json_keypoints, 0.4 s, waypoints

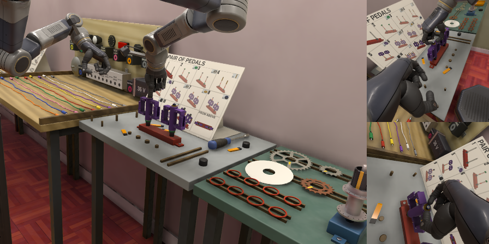R 464 51 129, 0 -1 -100, 68 73 -1, 7, tips 17 31 106, 18 63 108, 7 44 74, -10 40 66, -22 39 60. L 369 263 179, -32 -34 -88, -73 69 0, 14, tips 18 -27 106, 17 -67 108, 6 -44 74, -10 -40 66, -21 -39 60. Base. Camera -260 -757 390, 72 63 -30, 68 -73 9
{"right": {"points": [463.6, 52.7, 249.2, 454.7, 41.3, 129.3, 472.9, 61.0, 129.1], "thumb": [17.3, 31.5, 106.3], "index": [17.9, 62.7, 107.6], "middle": [6.7, 43.7, 73.7], "ring": [-9.8, 40.2, 66.0], "little": [-21.6, 38.7, 59.6]}, "left": {"points": [408.0, 303.7, 284.9, 356.9, 274.9, 178.9, 381.2, 251.8, 178.8], "thumb": [17.6, -26.8, 106.4], "index": [17.2, -67.3, 107.7], "middle": [6.3, -43.7, 73.7], "ring": [-10.1, -40.2, 65.7], "little": [-21.1, -39.2, 59.9]}, "base": [0.0, 0.0, 0.000]}

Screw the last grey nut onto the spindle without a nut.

{"right": {"points": [466.4, 55.0, 250.3, 462.9, 41.1, 130.4, 470.6, 67.2, 130.2], "thumb": [17.1, 31.4, 105.8], "index": [18.7, 63.1, 108.0], "middle": [6.7, 43.9, 73.2], "ring": [-9.8, 40.1, 65.8], "little": [-21.4, 38.7, 59.7]}, "left": {"points": [407.9, 303.9, 285.1, 356.8, 275.1, 179.0, 381.2, 251.9, 178.9], "index": [17.8, -67.3, 107.5], "middle": [6.3, -44.1, 73.5], "ring": [-10.1, -40.3, 65.5], "little": [-21.1, -39.4, 59.6]}, "base": [0.1, 0.1, 0.000]}
